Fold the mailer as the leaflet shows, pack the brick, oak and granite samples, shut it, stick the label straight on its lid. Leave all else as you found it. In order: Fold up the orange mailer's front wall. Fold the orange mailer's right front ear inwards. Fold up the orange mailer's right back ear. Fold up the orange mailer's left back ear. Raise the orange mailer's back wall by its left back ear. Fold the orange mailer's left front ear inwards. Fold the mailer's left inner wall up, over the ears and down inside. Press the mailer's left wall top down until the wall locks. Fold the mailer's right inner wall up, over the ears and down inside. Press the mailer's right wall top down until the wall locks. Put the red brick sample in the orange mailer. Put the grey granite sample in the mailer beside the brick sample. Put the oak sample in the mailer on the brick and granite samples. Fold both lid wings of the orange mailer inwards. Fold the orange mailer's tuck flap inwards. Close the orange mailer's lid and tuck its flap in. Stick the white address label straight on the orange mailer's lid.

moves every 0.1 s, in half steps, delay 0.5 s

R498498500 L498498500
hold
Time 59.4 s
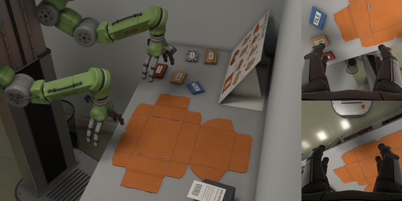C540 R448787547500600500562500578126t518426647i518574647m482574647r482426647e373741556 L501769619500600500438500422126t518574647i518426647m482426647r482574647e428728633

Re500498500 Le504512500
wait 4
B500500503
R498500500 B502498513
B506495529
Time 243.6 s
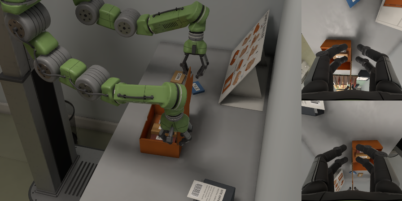C540 R515766515505597525403499523018t518482645i518516645m482516645r482484645e445719536 L536766604494597475597500477018t518518645i518484645m482484645r482517645e469725645

R498498504t500505500i500495500m500495500r500505500 Lt500502503i500492504m500492504r500507503
Rt500505500i500501500m500495500r500505500 Lt500497499i500506498m500508497r500490496
Rt500505500i500501500m500494500r500505500 L496498500t500485492i500522487m500524486r500473485
Rt500505500m500499500r500505500 L496500500500498500500t500475483i500536472m500537472r500461471
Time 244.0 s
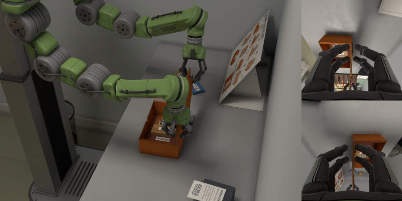C540 R517766523505597525403499523014t518484646i518515646m482515647r482485647e445721541 L534766597494596475597500477008t518513645i518489644m482489644r482511644e469725642

R496500500500508500500t500505500r500505500 L496500500500492500500t500475483i500535472m500537471r500461469
R494500502500516500500t500508496i500486494m500485493r500513494 L494498502500484500500m500536472r500462470
R492498502500528500500t500519487i500468481m500465478r500529480 L490498502500474502500t499478485i500533474r500462471
R488498504500538502500t500529478i500457467m500453462r500541465 L488498502500462502500
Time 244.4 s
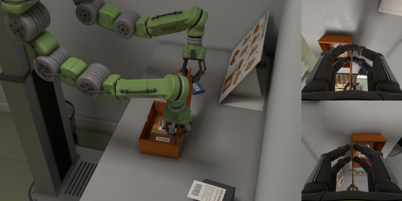C540 R517766523505597525403499523005t518490646i518512647m482511647r482490647e445721541 L535766597494596474597500477000t519507644i518495643m482493643r482508644e469725641

R484496506500546502500t500530478i500459468m500453461r500541464 L484498502500454502500
R482496508502552502500i500460469m500454462 L480498502500448502500
R480496512502556502500 L478498502498444504500
R478496516502560504500r500540465 L476498500498440506500t499476484
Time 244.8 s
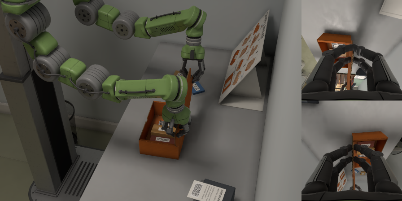C540 R516766523507597525405499531000t518495646i518509646m482509647r482495646e444722541 L534766597496597474599500486000t519505642i518497641m482494643r482506643e468726642

R480498520504560504500 L474498496498440506500
R482498522506560502500 L474500492496440504500
R484498526506558502500 L476500488496442504500
R486498530506556502500 L476500482496444506500
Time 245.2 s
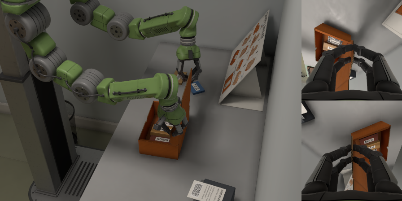C540 R514766524514597522422498562000t518496645i518507644m482508646r482496645e439728543 L531766596503597474598502521000t519506643i518497641m482494643r482506643e462728643

R490498532508554502500 L480500478494444504500
R496498532508554500500 L482500476494446504500
R500498534506554500500 L484500474494446504500
R502498534506552500500 L486500472494448502500
